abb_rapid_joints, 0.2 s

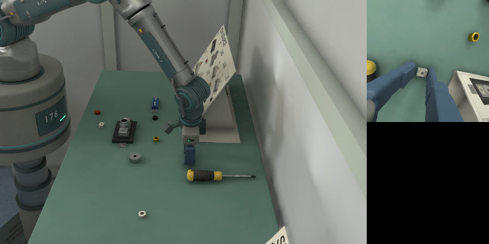R joints -1 59 82 18 46 -38, 642 60 838, -10 22 -97, -42 88 24, 28. Torso joints 246. Camera 1051 -894 1601, -35 77 -53, 90 43 3
MoveAbsJ [-0.5,58.9,82.2,17.9,46.1,-38.2], vmax, fine, tool0;
g_MoveTo 28.5;
Set_torso [245.9];

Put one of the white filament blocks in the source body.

MoveAbsJ [-0.4,59.1,82.0,18.0,46.0,-38.3], vmax, fine, tool0;
